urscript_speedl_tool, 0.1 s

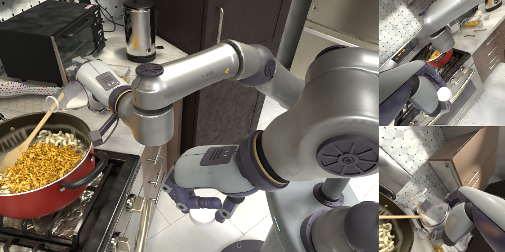R -226 363 551, -49 65 59, -50 -76 42, 57, tips 18 12 137, 26 85 138, 6 86 138, -15 84 134. L 41 362 248, 0 100 0, 91 0 -42, 34, tips 16 -24 137, 24 -73 138, 6 -75 138, -11 -28 72. Camera 579, 4 64 77, 100 -6 0

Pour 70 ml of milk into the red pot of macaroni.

speedl(in_tool([0.000, 0.000, 0.000, 0.00, 0.00, 0.00]), a=5) # right
rq_move(154) # right
set_thumb([0.000, 0.000, 0.000]) # right
set_index([0.000, 0.000, 0.000]) # right
set_middle([0.000, 0.000, 0.000]) # right
set_ring([0.000, 0.000, 0.000]) # right
speedl(in_tool([0.000, 0.000, 0.000, 0.00, 0.00, 0.00]), a=5) # left
rq_move(207) # left
set_thumb([0.000, 0.000, 0.000]) # left
set_index([0.000, 0.000, 0.000]) # left
set_middle([0.000, 0.000, 0.000]) # left
set_ring([0.000, 0.000, 0.000]) # left
